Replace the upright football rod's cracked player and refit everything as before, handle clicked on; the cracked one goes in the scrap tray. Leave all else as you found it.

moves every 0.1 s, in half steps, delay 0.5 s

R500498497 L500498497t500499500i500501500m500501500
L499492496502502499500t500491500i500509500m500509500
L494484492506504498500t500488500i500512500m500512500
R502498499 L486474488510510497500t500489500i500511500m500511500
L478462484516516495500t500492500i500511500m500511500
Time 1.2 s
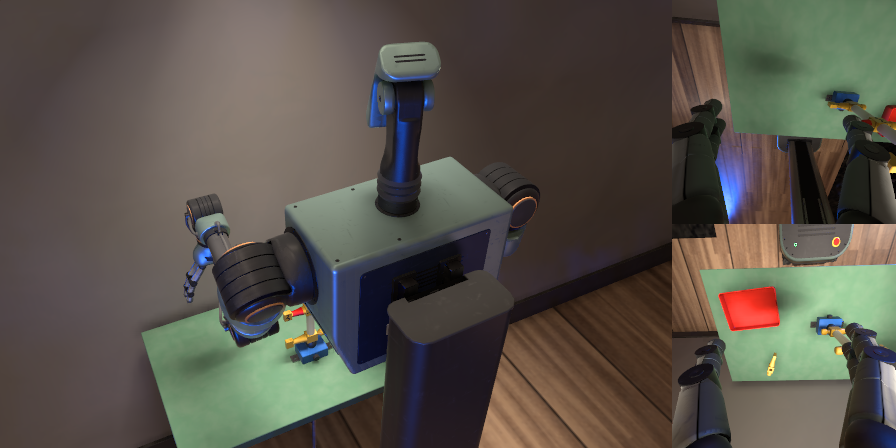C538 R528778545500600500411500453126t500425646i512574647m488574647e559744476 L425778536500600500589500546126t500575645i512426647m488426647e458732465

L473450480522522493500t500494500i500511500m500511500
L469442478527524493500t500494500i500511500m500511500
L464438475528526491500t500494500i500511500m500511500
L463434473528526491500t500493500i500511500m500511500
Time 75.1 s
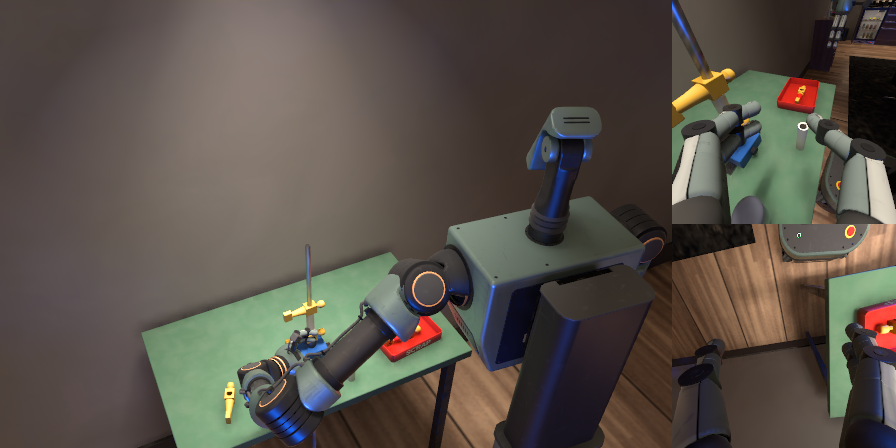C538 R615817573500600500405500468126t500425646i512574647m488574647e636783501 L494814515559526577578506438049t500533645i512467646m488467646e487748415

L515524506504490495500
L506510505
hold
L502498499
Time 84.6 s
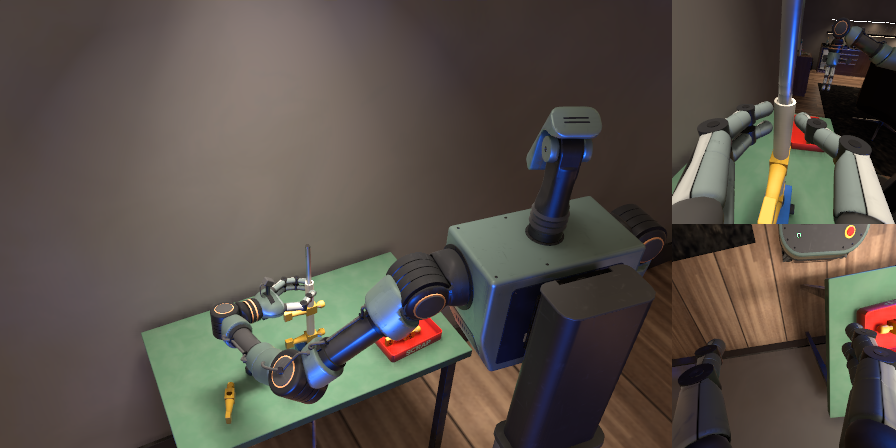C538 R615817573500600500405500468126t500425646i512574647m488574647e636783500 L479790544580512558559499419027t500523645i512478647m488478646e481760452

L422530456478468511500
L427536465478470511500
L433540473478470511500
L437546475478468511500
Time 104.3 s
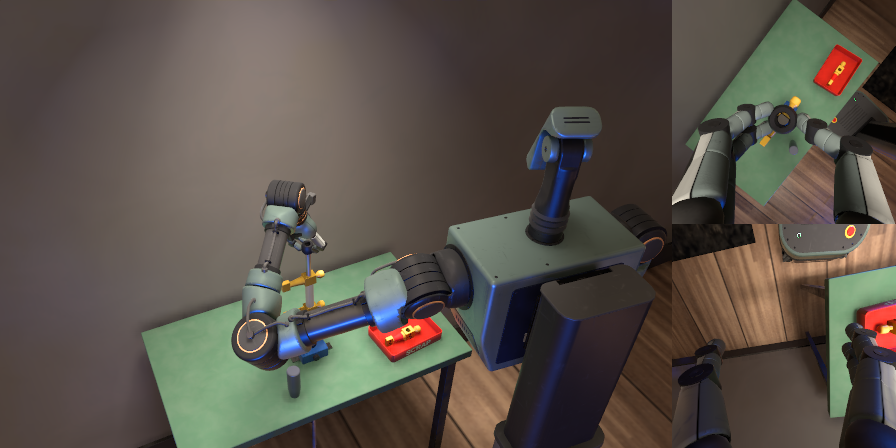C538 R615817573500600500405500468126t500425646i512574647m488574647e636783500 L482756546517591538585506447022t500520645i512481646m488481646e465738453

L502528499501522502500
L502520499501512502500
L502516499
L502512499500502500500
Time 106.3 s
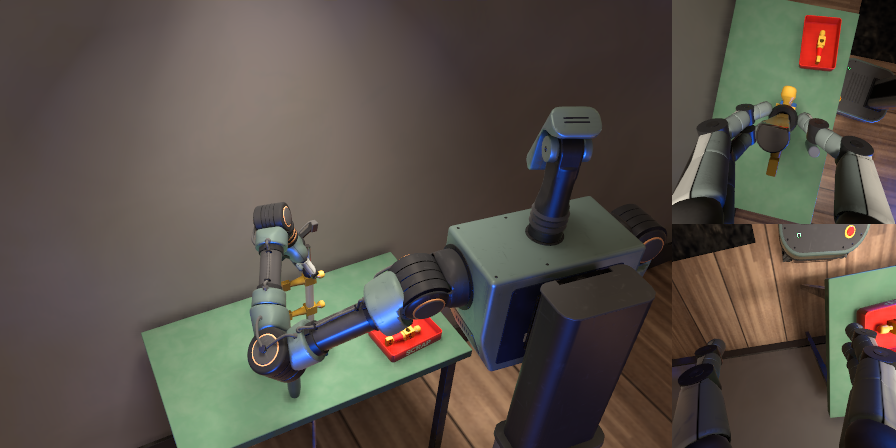C538 R615817573500600500405500468126t500425646i512574647m488574647e636783500 L482773546530591529558506419028t500523645i512478647m488479647e471748455

L405488520512500486500
L395504513514500485500
L399526495515498484500
L411546477517496482500
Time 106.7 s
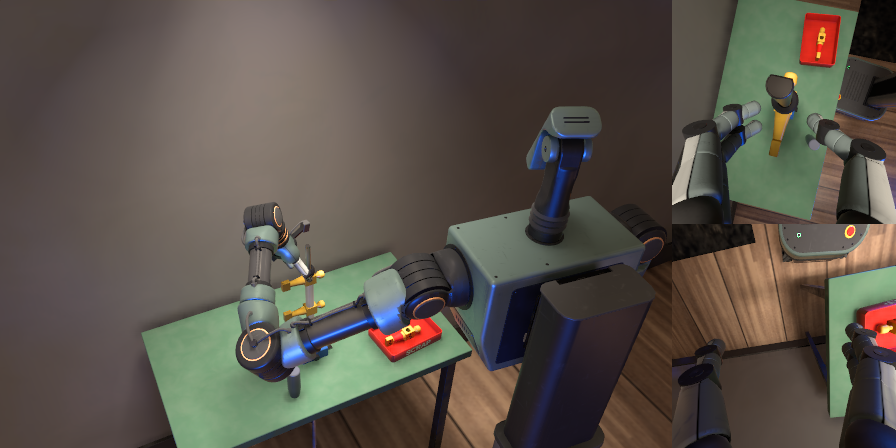C538 R615817573500600500405500468126t500425646i512574647m488574647e636783500 L475769543532590531559507420058t500538645i512463647m488463646e465736449

L429566458517494482500
L451576444517492482500
L474582435517490482500
L489586428517488482500
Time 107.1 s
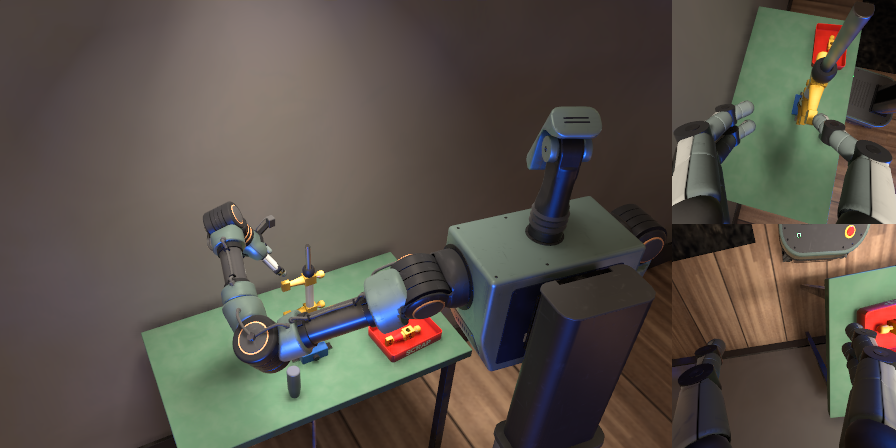C538 R615817573500600500405500468126t500425646i512574647m488574647e636783500 L454769546541583538560507420063t500541645i512460646m488460646e466738454

L505584426515486484500
L517582425514486482500
L528582424514486482500
L538578427514486482500
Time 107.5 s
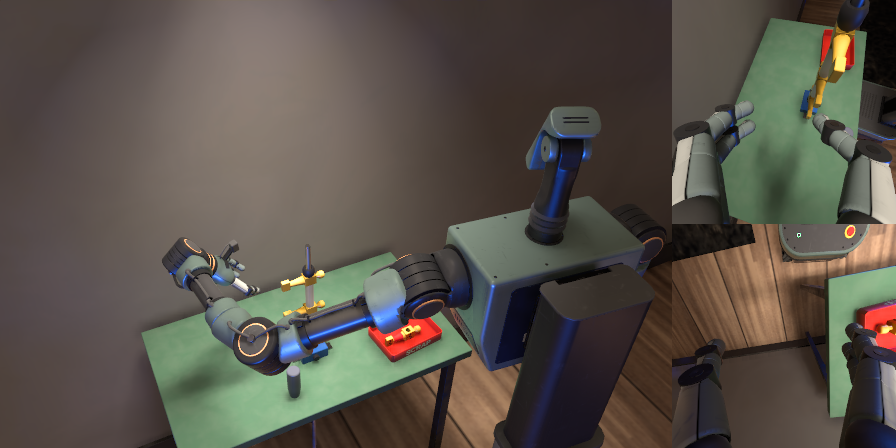C538 R615817573500600500405500468126t500425646i512574647m488574647e636783500 L441783537550571550565508424063t500541645i512460646m488460646e466738448

L546576428515484484500
L553572431515484484500
L560568433515482484500
L566568438517482482500
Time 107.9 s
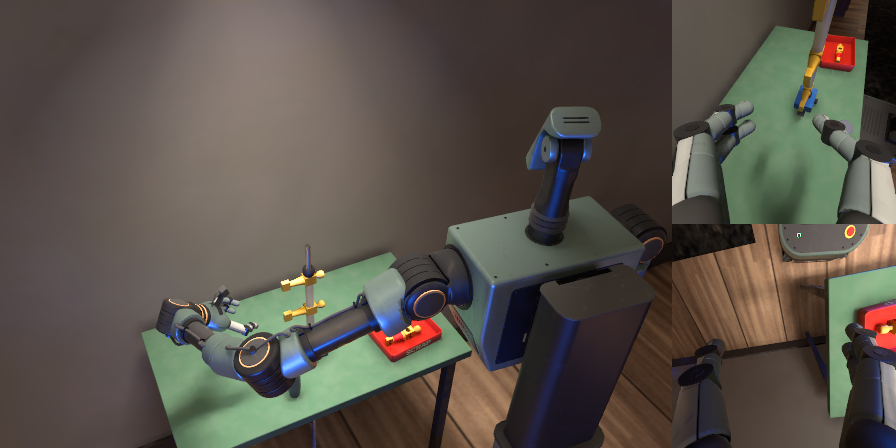C538 R615817573500600500405500468126t500425646i512574647m488574647e636783501 L442800523553558562572508432063t500541645i512460646m488460646e469739437

L570562453517482482500
L567556470515484484500
L549540489510488487500
L531524502507492492500
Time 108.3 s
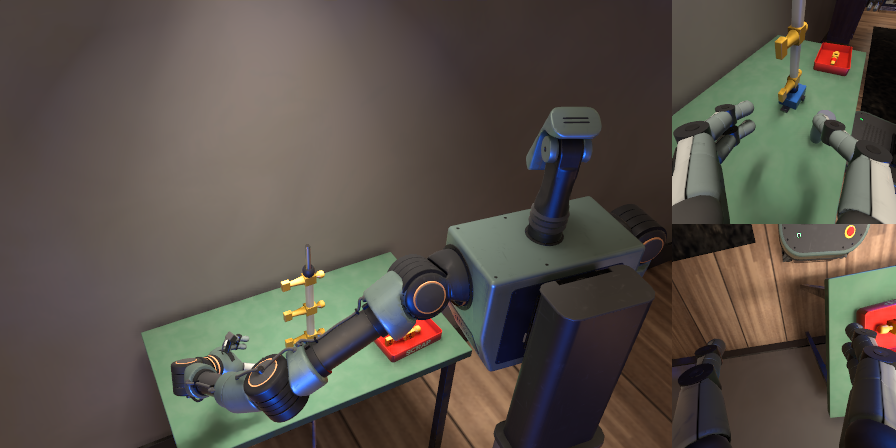C538 R615817573500600500405500468126t500425646i512574647m488574647e636783501 L451816508551544574581505441063t500541645i512460646m488460646e477745428

L515510506
hold
hold
hold
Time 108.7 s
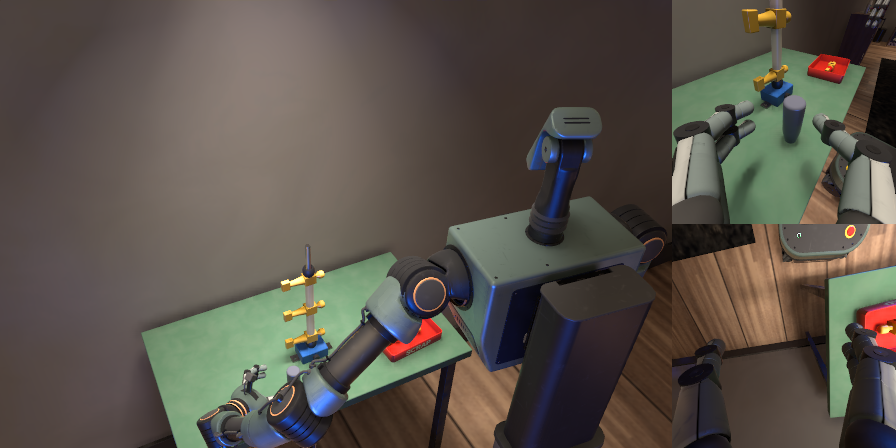C538 R615817573500600500405500468126t500425646i512574647m488574647e636783501 L463828500546530583587502451063t500541645i512460646m488460646e485753424

L506504508t500495500i500505500m500505500
L512512519
L518520531502500499500t500495500i500505500m500505500
L522526536t500495500i500505500m500505500
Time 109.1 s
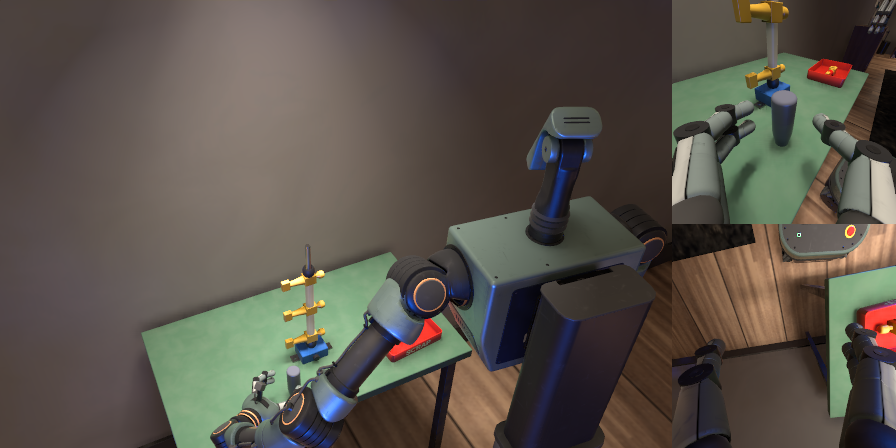C538 R615817573500600500405500468126t500425646i512574647m488574647e636783501 L467831501544526586589500455063t500541645i512460646m488460646e489758425

L521526535t500495500i500505500m500505500
L513518525t500495500i500505500m500505500
L510508513t500495500i500505500m500505500
Lt500495500i500505500m500505500
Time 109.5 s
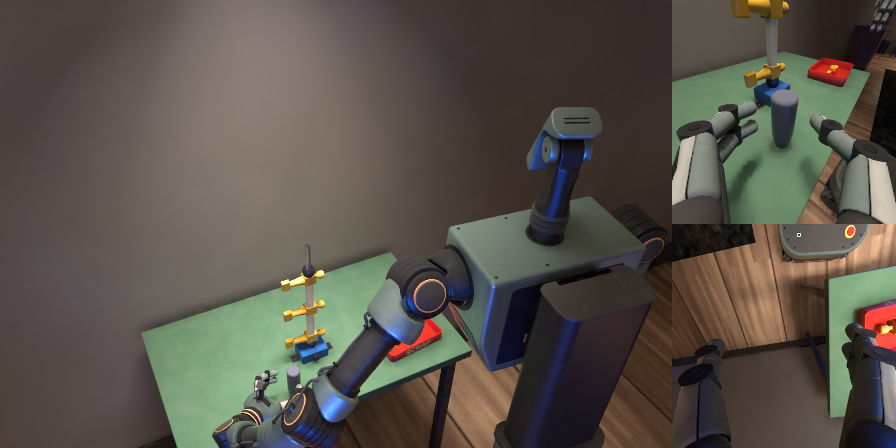C538 R615817573500600500405500468126t500425646i512574647m488574647e636783501 L469834504544526586589500454055t500536645i512464646m488464646e491761428

Lt500495500i500505500m500505500
Lt500495500i500505500m500505500
Lt500495500i500505500m500505500
Lt500498500i500505500m500501500
